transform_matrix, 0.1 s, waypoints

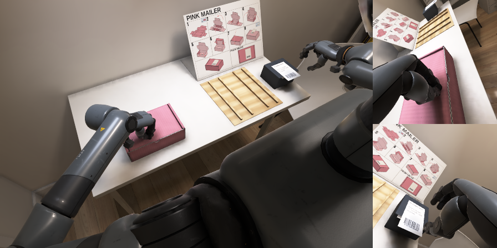R 426 -553 956, 39 -7 -92, 91 -12 40, 40, tips 17 18 123, 26 75 125, 6 75 124, -13 40 67. L 467 156 867, 1 0 -100, -33 94 0, 0, tips 15 -43 122, 24 -50 124, 6 -48 123, -14 -43 56. Base. Camera 42 225 1501, 52 -28 -81, -48 -88 0
right matrix: 0.141 0.908 0.395 0.426 0.990 -0.123 -0.070 -0.553 -0.015 0.401 -0.916 0.956; gripper: 0.040; thumb: 0.017 0.018 0.123; index: 0.026 0.075 0.125; middle: 0.006 0.075 0.124; ring: -0.013 0.040 0.067
left matrix: -0.942 -0.335 0.008 0.467 -0.335 0.942 0.003 0.156 -0.009 0.000 -1.000 0.867; gripper: 0.000; thumb: 0.015 -0.043 0.122; index: 0.024 -0.050 0.124; middle: 0.006 -0.048 0.123; ring: -0.014 -0.043 0.056
base: 0.000 0.000 0.000

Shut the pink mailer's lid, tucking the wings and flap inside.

right matrix: 0.199 0.894 0.401 0.413 0.980 -0.173 -0.100 -0.584 -0.020 0.413 -0.911 0.947; index: 0.026 0.075 0.124; middle: 0.006 0.075 0.125; ring: -0.013 0.040 0.066
left matrix: -0.945 -0.326 0.005 0.466 -0.326 0.945 -0.009 0.157 -0.001 -0.010 -1.000 0.864; thumb: 0.021 -0.070 0.108; index: 0.023 -0.036 0.117; middle: 0.006 -0.037 0.117; ring: -0.013 -0.043 0.057
